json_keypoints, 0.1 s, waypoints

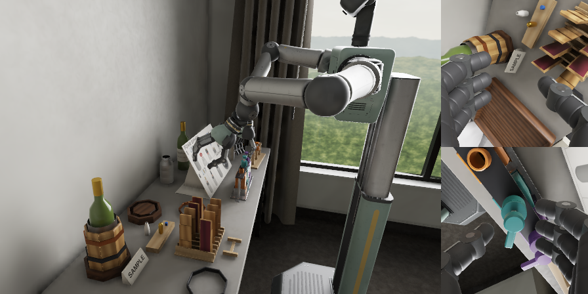R 487 -93 983, 1 0 -100, 87 -49 1, 43, tips 0 -31 145, 23 29 147, 0 30 147, -23 30 146. L 565 382 1132, 59 18 -79, -73 -30 -61, 48, tips 0 34 145, 23 -32 147, 0 -32 147, -23 -32 147. Base. Camera 299 1258 1533, 21 -91 -36, -97 -24 3
{"right": {"points": [485.4, -92.6, 1103.4, 459.3, -77.4, 983.1, 513.8, -108.3, 983.7], "thumb": [0.0, -30.7, 144.8], "index": [23.0, 29.1, 146.6], "middle": [0.0, 29.6, 146.7], "ring": [-23.0, 29.5, 146.5]}, "left": {"points": [494.0, 360.6, 1226.4, 539.9, 371.6, 1111.0, 589.5, 391.6, 1152.5], "thumb": [0.0, 33.8, 145.1], "index": [23.0, -31.7, 146.6], "middle": [0.0, -31.6, 146.7], "ring": [-23.0, -32.0, 146.8]}, "base": [0.0, 0.0, 0.000]}

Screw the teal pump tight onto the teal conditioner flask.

{"right": {"points": [484.8, -92.0, 1081.3, 457.1, -80.2, 961.0, 514.9, -104.0, 961.6], "thumb": [0.0, -31.3, 144.7], "index": [23.0, 29.0, 146.3], "ring": [-23.0, 28.0, 146.5]}, "left": {"points": [494.1, 360.0, 1226.0, 540.3, 371.2, 1110.8, 589.8, 391.0, 1152.3], "thumb": [0.0, 33.9, 145.1], "middle": [0.0, -31.7, 146.7], "ring": [-23.0, -31.3, 146.7]}, "base": [0.1, 0.1, 0.000]}
